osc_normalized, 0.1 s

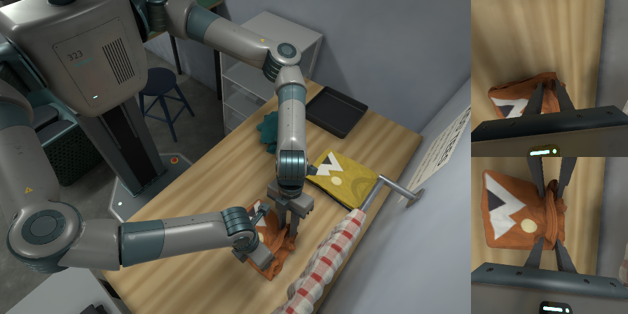R 758 -28 820, 25 17 -95, 96 -13 23, 30. L 760 98 822, 26 -16 -95, 96 -3 27, 30. Base. Camera 825 -216 1608, -39 42 -82, 74 67 0

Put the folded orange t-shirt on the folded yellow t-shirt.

[0.030, 0.002, -0.003, -0.002, -0.038, 0.000, 0.53, 0.030, -0.006, -0.003, 0.007, -0.027, -0.001, 0.53, 0.000, 0.000, 0.000]
